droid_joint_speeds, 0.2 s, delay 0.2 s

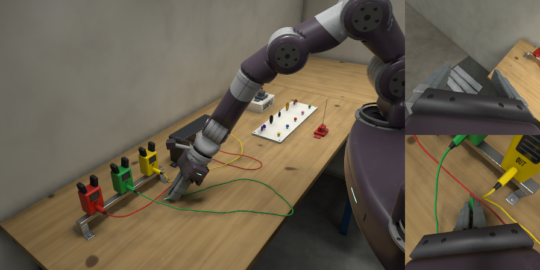R joints -3 38 70 43 -83 -16 -123, 567 -99 18, 48 30 -82, 54 -84 0, 10. L joints 73 -10 59 122 -64 -53 -170, 301 422 231, 82 21 -53, 25 -97 0, 94. Torso joints 771. Base. Camera 287 582 622, 24 -84 -49, -97 -26 -2

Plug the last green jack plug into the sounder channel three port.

[0.10, -0.47, 0.37, 0.16, 0.06, -0.06, -0.16, 1.00, 0.01, 0.00, 0.00, 0.00, -0.01, 0.00, 0.00, 0.00, 0.000, 0.000, 0.000, 0.00]
